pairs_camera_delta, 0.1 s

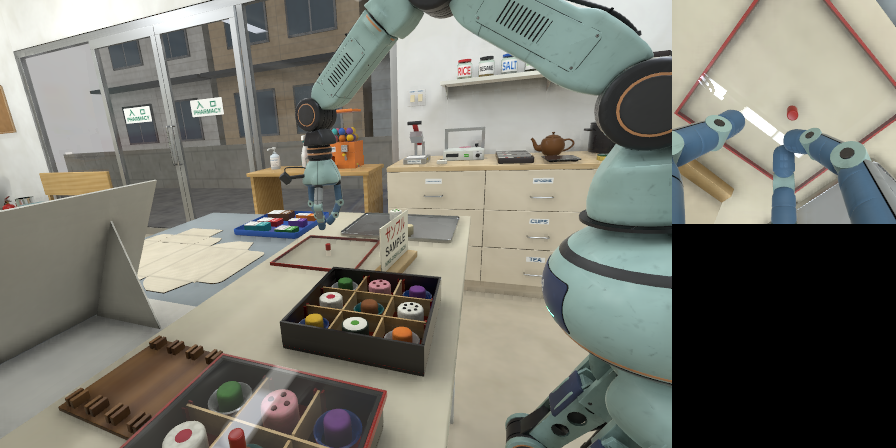R -26 -11 865, 8 96 26, 18 -27 95, 24, tips 0 -43 146, 7 4 147, -8 4 147. Base. Camera 320, -7 -96 -27

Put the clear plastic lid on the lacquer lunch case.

position x=+1 y=+6 z=+11 rotation rx=+0.2 ry=-1.3 rz=-0.3 grip=-1 thumb thumb_x=+0 thumb_y=+0 thumb_z=+0 index index_x=+0 index_y=+0 index_z=+0 middle middle_x=+1 middle_y=+0 middle_z=-1 | base forward=+0 left=+0 turn_left=+0.0
